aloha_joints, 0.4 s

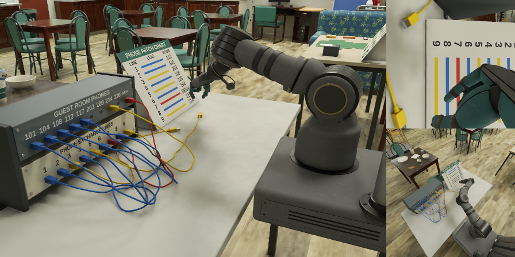R joints 6 72 -68 81 119 65 -139, 532 -372 916, 27 -47 -84, 87 49 1, 13, tips 13 21 105, 13 57 106, 5 37 62. Torso joints 571. Base. Camera 48 768 1312, 37 -84 -39, -91 -40 0
[0.098, 1.250, -1.179, 1.411, 2.071, 1.142, -2.432, 0.16, 0.013, 0.021, 0.105, 0.013, 0.057, 0.106, 0.005, 0.037, 0.062, 0.571, 0.000, 0.000, 0.000]

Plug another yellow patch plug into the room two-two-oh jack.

[0.115, 1.316, -1.134, 1.393, 2.149, 1.023, -2.414, 0.16, 0.014, 0.022, 0.105, 0.013, 0.057, 0.106, 0.005, 0.037, 0.062, 0.572, 0.000, 0.000, 0.000]
